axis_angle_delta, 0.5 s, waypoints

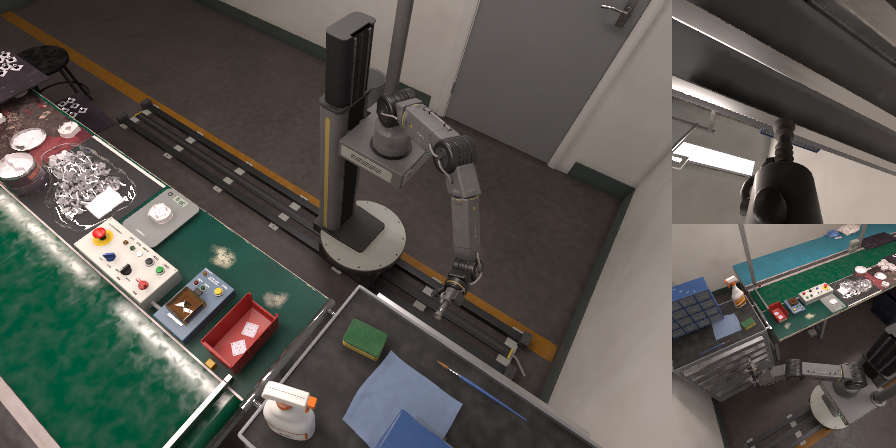R 545 -487 111, 3 -100 0, 76 2 -65, 40. Base. Camera 586 -1063 1192, -34 48 -80, 78 62 4

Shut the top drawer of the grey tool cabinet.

done
